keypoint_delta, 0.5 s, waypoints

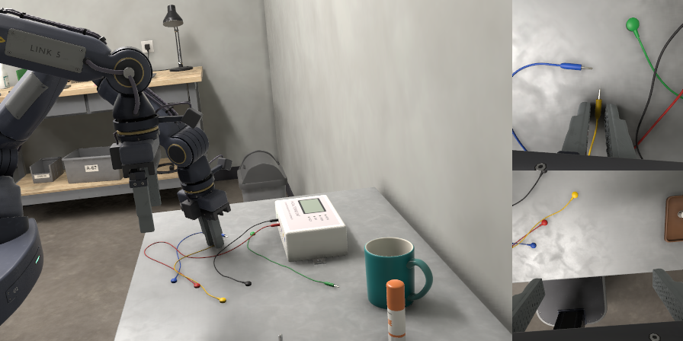R -198 297 864, 0 100 0, 8 0 -100, 110. L -137 478 1156, 12 98 12, 70 0 -71, 15. Camera 491, -3 27 96, 100 10 0

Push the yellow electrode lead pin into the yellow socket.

R500500500 L500501500489499510509499490
